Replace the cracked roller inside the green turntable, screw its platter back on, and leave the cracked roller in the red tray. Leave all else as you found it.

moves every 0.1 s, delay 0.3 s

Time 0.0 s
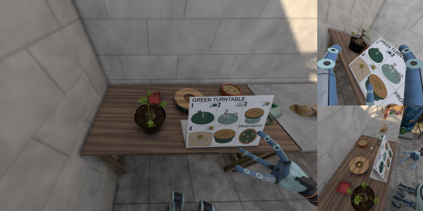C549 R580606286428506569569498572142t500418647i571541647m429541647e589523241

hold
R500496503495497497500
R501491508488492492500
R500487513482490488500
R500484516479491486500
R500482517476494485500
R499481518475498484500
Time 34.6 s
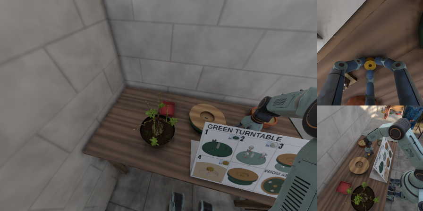C549 R622656329501600500485500599028t500479647i519511646m480511647e582540274

Rm498501500
hold
hold
hold
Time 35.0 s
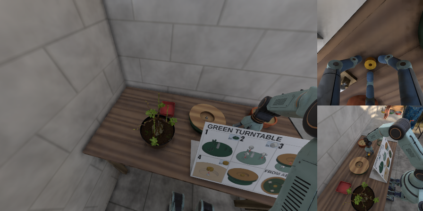C549 R622656329500600500485500599046t500469647i527515646m473516647e582539274

R500501500
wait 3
R500488500
R498476500500503500500t500494500i505503500m495503500
R493468502500515500500t500482500i515509500m485509500
R486467504500529501500t500474500i522514500m478513500
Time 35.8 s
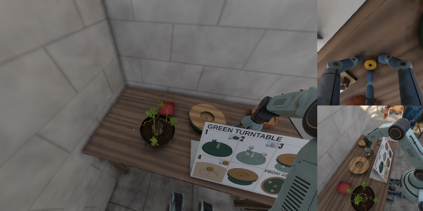C549 R622656329500600500485500599046t500469647i527515646m473516647e582540274

R480472505500541501500
R477480505500548500500i511507500
R476484506500550500500
R476483506500551500500
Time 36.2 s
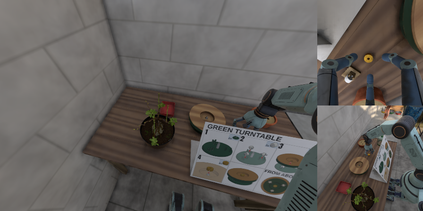C549 R619644330500600500507500600075t500453647i539522647m461523647e578534270

R476483506500551500500
R475484505500551500500
R475483505500552501500
R476483506501551500500
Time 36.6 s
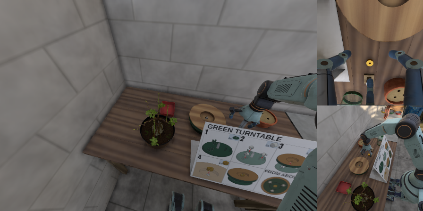C549 R608636333501600500572500569099t500442647i550529647m451529647e572529267

R478484506500548500500
R479488505500545500500
R482497505500539500500
R486507503500530500500
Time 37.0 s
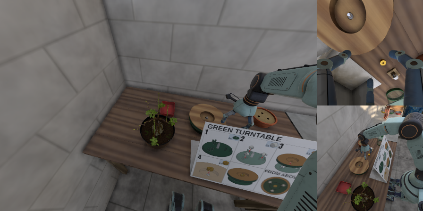C549 R597627335501600499600499491099t500442647i550529647m451529647e565525264

R491514502500518500500
R496515501500508500500
R499510500
R500504500
